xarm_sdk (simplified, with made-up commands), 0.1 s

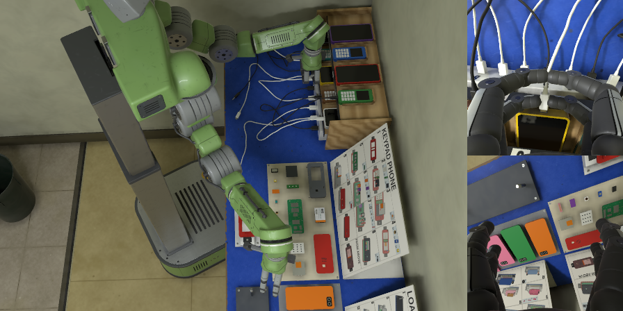R 98 -600 1007, 0 0 -100, 70 71 0, 126, tips 18 -74 147, 18 74 147, -18 74 147, -18 -74 147. L 570 -20 901, -6 -3 -100, 39 92 -5, 0, tips 18 8 129, 18 -3 130, -18 -12 130, -18 10 129. Base. Camera -124 -968 2527, 17 44 -88, 88 -47 -6
right.set_servo_cartesian([97.6, -600.4, 1006.9, -180.0, 0.1, 135.4])
right.set_gripper_position(850)
right.move_thumb(18.4, -73.9, 146.7)
right.move_index(18.4, 73.7, 146.7)
right.move_middle(-18.4, 73.7, 146.7)
right.move_ring(-18.4, -73.7, 146.7)
left.set_servo_cartesian([569.6, -20.1, 901.3, -177.1, -2.2, 156.9])
left.set_gripper_position(0)
left.move_thumb(18.0, 8.0, 129.3)
left.move_index(18.4, -2.7, 130.1)
left.move_middle(-18.4, -11.8, 129.6)
left.move_ring(-18.4, 10.3, 129.1)
base.move(0.0, 0.0, 0.0)

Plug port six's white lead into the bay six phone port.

right.set_servo_cartesian([98.2, -600.8, 1006.6, -179.9, 0.1, 135.4])
right.move_index(18.4, 73.6, 146.7)
right.move_middle(-18.4, 73.6, 146.7)
right.move_ring(-18.4, -73.6, 146.7)
left.set_servo_cartesian([571.8, -20.9, 902.0, -176.9, -2.1, 157.0])
left.move_thumb(18.2, -2.1, 122.2)
left.move_index(18.4, 15.5, 116.3)
left.move_middle(-18.4, 5.9, 119.1)
left.move_ring(-18.4, -7.4, 118.3)
base.move(0.2, -0.1, 0.0)
